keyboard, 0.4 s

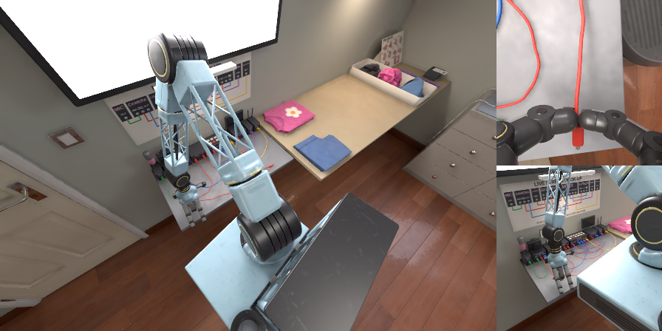R -303 934 414, 0 100 -2, 41 -2 -91, 0, tips 0 -13 158, 30 118 163, 0 9 160, -30 125 156. Base. Camera 995, 0 81 58, 100 0 0

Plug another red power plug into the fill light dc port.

> a15 r18 w67 k1 e24
